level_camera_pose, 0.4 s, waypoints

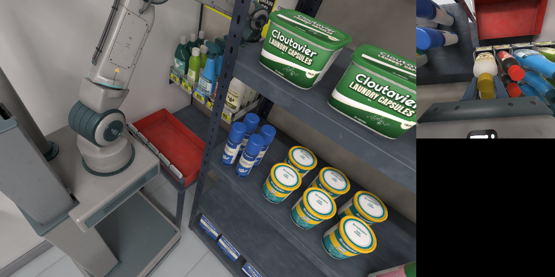R 204 473 784, 7 99 7, -71 0 70, 35. Base. Camera 1000, 11 75 66, 99 -14 0
R551618446507599507429500570035 B500500500

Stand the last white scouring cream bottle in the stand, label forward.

R551625446507600507429500570000
